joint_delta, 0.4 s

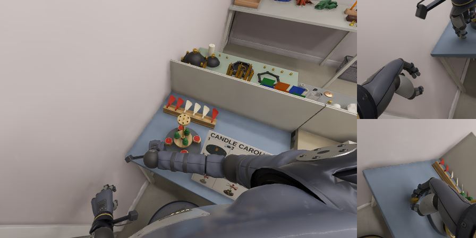R joints 20 9 -65 78 -16 -72 85, 455 -21 795, 0 0 -100, 96 -28 0, 12, tips 15 31 124, 24 58 125, 7 59 126, -10 40 63, -21 40 57. L joints -36 22 -21 114 -44 -36 64, 310 200 842, 26 2 -97, -96 -8 -26, 30, tips 15 -24 124, 23 -69 125, 7 -69 125, -10 -40 66, -21 -39 60. Torso joints 874. Base. Head -21 55. Camera 117 -26 1574, 53 -21 -82, -36 -93 0

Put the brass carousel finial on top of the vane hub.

R538577495693586425382488t502519493i498491497m499490496r500500496l500501497 L500500500499499501501500t500500500i500500500r500500500l500500500 E501500
